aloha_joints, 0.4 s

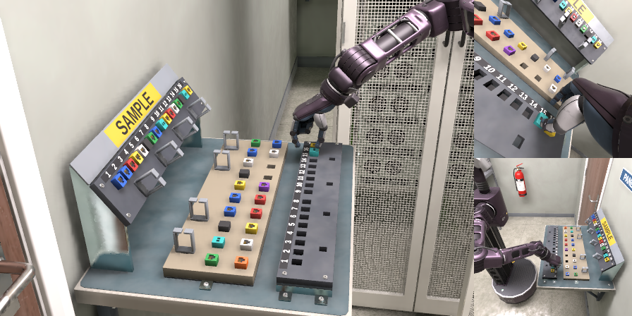R joints 102 70 -120 114 53 -46 59, 493 -284 52, 0 0 -100, 100 3 0, 19, tips 13 18 105, 13 62 106, 5 37 58, -9 34 52, -18 33 47. Torso joints 659. Base. Camera 380 789 597, 22 -85 -47, -97 -23 -5
[1.772, 1.227, -2.100, 1.982, 0.917, -0.806, 1.036, 0.24, 0.013, 0.018, 0.105, 0.013, 0.062, 0.106, 0.005, 0.037, 0.058, -0.009, 0.034, 0.052, -0.018, 0.033, 0.047, 0.659, 0.000, 0.000, 0.000]

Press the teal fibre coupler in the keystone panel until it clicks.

[1.717, 1.187, -2.099, 1.917, 0.890, -0.756, 1.054, 0.23, 0.013, 0.017, 0.105, 0.013, 0.062, 0.106, 0.005, 0.037, 0.062, -0.008, 0.034, 0.055, -0.018, 0.032, 0.049, 0.659, 0.000, 0.000, 0.000]
